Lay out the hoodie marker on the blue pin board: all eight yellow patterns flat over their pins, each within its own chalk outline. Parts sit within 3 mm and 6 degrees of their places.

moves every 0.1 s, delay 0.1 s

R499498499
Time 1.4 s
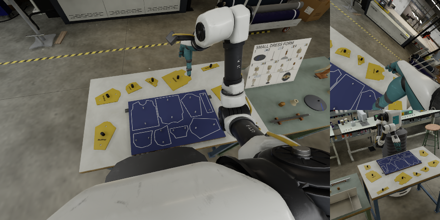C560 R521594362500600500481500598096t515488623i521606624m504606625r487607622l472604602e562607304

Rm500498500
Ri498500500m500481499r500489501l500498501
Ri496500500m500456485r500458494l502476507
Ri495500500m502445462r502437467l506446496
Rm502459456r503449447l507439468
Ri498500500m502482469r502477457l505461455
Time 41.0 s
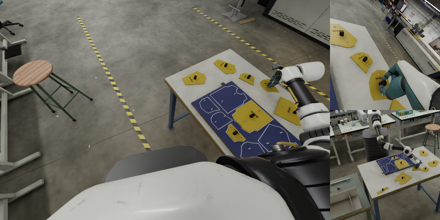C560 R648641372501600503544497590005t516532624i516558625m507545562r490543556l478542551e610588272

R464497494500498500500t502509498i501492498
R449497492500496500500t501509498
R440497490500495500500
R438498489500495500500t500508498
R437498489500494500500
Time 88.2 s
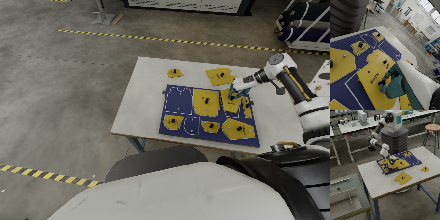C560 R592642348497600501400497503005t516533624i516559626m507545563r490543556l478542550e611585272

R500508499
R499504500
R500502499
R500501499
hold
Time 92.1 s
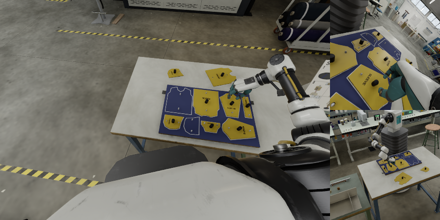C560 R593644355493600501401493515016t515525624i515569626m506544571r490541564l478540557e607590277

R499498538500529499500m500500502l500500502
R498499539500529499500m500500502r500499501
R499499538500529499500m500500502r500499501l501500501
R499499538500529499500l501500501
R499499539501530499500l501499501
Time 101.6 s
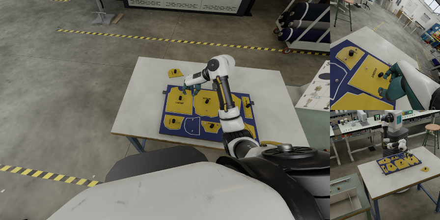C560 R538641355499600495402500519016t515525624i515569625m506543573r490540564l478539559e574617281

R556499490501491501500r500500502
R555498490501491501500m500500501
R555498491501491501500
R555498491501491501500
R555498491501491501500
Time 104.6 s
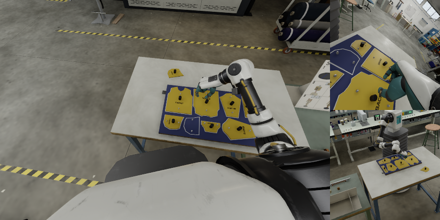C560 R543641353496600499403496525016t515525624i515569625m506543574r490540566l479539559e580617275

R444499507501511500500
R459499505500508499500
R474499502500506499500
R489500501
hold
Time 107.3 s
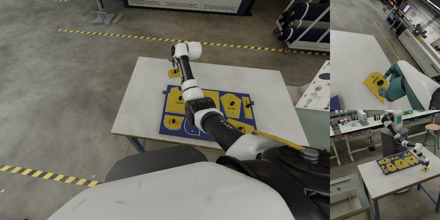C560 R517647412498600503462497592016t515525624i515569625m506543574r490540566l479539559e530602309

R499500503
R499499500
hold
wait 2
R500502498501501500500
R500506498i500499500
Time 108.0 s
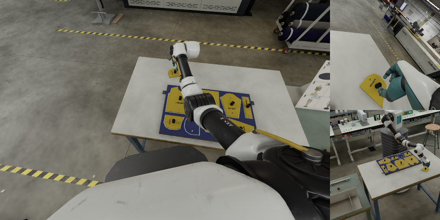C560 R517647413498600503464496593016t515525624i515569625m506543574r490540566l479539559e530602310

R500511498t500505499i501494499m500500499r500500499
R499513499t499504500i500495500m500501500r499500500
R499510499t500504500i500495500m500501500
R499506499i500497500m500500501r500500501
Rt500503500i500495500
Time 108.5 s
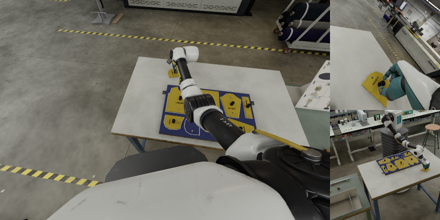C560 R517653413498600504464496593009t515529624i515563625m506544574r490540566l478539559e530602310

Rt500503500i500495500
Rt500504500
Rt500501499i500498499
Rt500505499i501494498m500500498r500500499l500500499
R500497499t501510497i502490496m500500497r500500497l501500497
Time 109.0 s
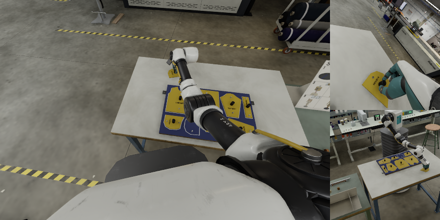C560 R517654413498600504464496593006t515531624i516560625m506544575r490540566l478539559e530602310

R499491499t501511497i502490497m500500497
R499484499t501512497i502490497m500500497r500500497
R499478498m500500497r500500497l501500498
R499476498t501511497m500500497r500500497l500500498
R499483498i501489496m500500497r500500497l500500498
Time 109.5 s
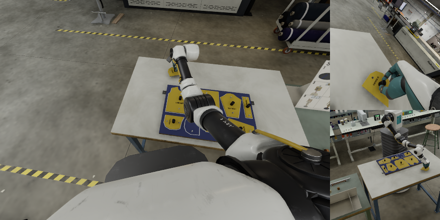C560 R517647413498600504464496593004t515532624i517559625m506544570r490540562l479539555e530602310

Rt501510497m500500497r500500497l500500498
R500498499
Rm500500497r500501498l500501498
hold
hold
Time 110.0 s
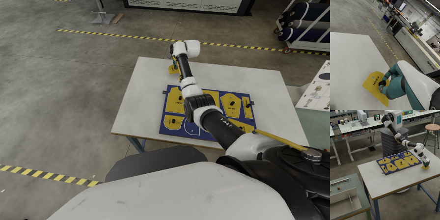C560 R517645413498600504464496593005t515532624i516558625m506544566r491540558l479540552e530602310

R499491496500499499500t501510497i501491497m500501498r499501499l500501499
R501486490500497499500t501509497m500501498
R504486473500491500500l500501499
R507491456500485500500t501508498i501492498r500501499
R510495446500481500500
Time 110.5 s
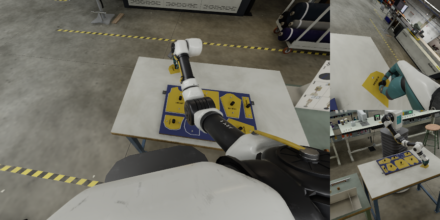C560 R519641405499600504456496590005t515532624i516558625m507545563r490541557l478542551e533610303

R511497443499480500500r500502499
R510498442499480500500
R509499442499479500500
R510499442499479500500
R510499442499479501500
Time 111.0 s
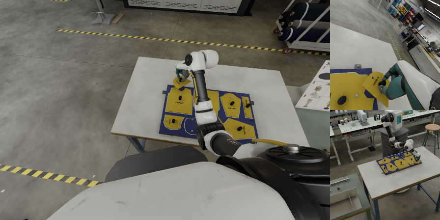C560 R524640376498600503427496568005t515532624i516559626m507545563r490543556l478542551e548623285

R510499441498479501500
R511499440498478500500
R510498442499479500500
R510499442499479500500
R510499442499479500500
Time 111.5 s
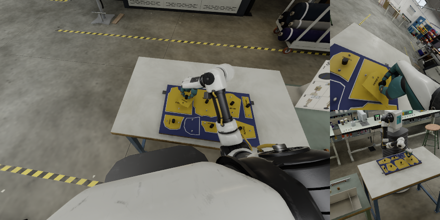C560 R529640345497600502407497536005t515532624i516559626m507545563r490543556l478542551e573623266

R510499443499480501500
R509500447498481501500
R507501455498484500500
R503505471499490500500
R500509487499495501500
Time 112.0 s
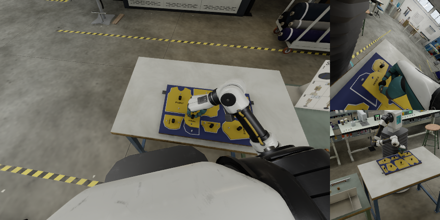C560 R534641318497600500400497504005t515532624i516559626m507545563r490543556l478542551e598609253

R499509497
R499507500
R499504501
R499502501
hold
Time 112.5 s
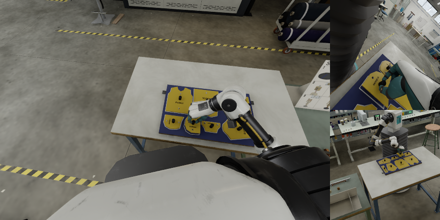C560 R534645316496600499400496501005t515532624i516559626m507545563r490543556l478542551e597611251

hold
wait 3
R498500501
hold
hold
hold
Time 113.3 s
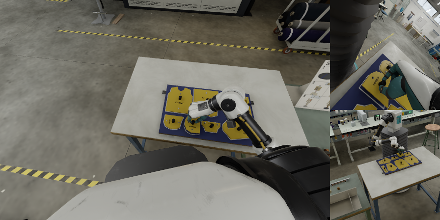C560 R534645317496600499400496501005t515532624i516559626m507545563r490543556l478542551e596612251

R499500501500499500500
R499501501500499501500
R499502501500499501500
R499504501500499501500
R499504501
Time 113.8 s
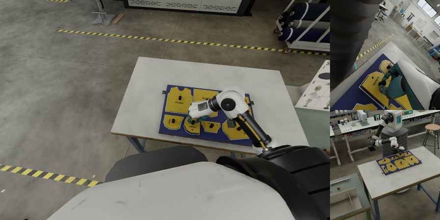C560 R534647317495600499400495499005t515532624i516559626m507545563r490543556l478542551e595612251

R499504500
R499505500
R498505500
R498504500
R499504500
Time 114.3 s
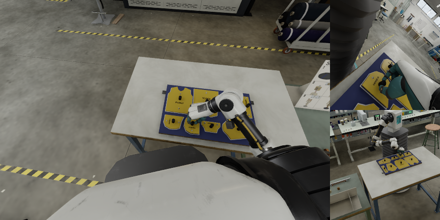C560 R534650317494600499400494499005t515532624i516559626m507545563r490543556l478542551e593614250

R499503500
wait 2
Rt501504499i501496499
R499499501t500501500i500499500
R499498501t500498500i500502500
R499498500t500496500i499504500
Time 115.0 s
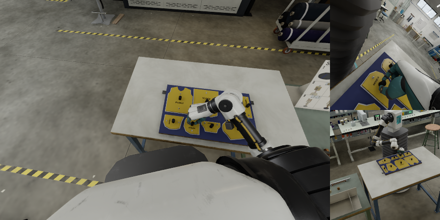C560 R534650317494600499400494499007t515531624i516559626m507545563r490543556l478542551e593614250

R498497500t500492500i499509500m500500502r500499502l500499501
R498495500t500494500i499508500m500498504r500498504l500499504
R499491500t500498500m500497505r500497505l500499503
R499485501m500500505r500499506l501499505
R499468503500501499500m500500504l500500503
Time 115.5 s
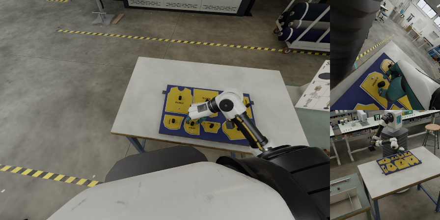C560 R534648317495600499400495499016t515524624i515568626m507543568r490540560l478540554e596611251

R500451509501503499500t500496500i500505500r500500504l500500503
R505450522500508499500t500484500i501515500m500500502
R509459536500513499500t500485500i500514500m500500502r500500502l500500501
R512477548500518500500m500500503r500500501l501500501
R512491552500519500500
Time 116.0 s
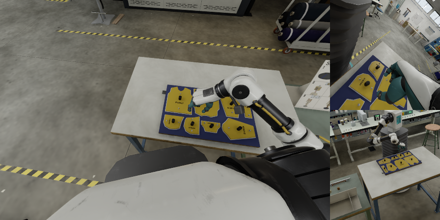C560 R537626328496600500401496513037t515511624i515583626m507543572r490540565l478540558e607596265

R510498542500515499500
R505499525500509499500l500499501
R502500512501505499500
hold
hold
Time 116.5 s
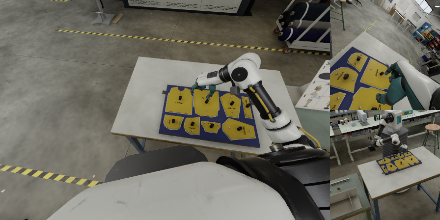C560 R542626344497600501406497533039t515509624i515584626m507543574r490540566l478539559e599604270

R499498499500500500500
hold
hold
hold
hold
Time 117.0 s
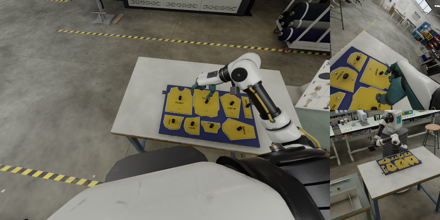C560 R542626344497600501406497533039t515509624i515584626m507543574r490540566l478539559e600603270

hold
hold
hold
hold
hold
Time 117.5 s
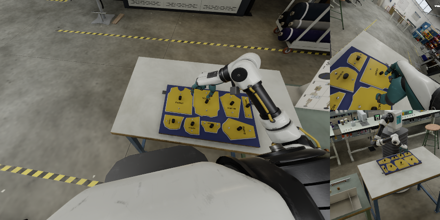C560 R542626344497600501406497533039t515509624i515584626m507543574r490540566l478539559e600603270

done
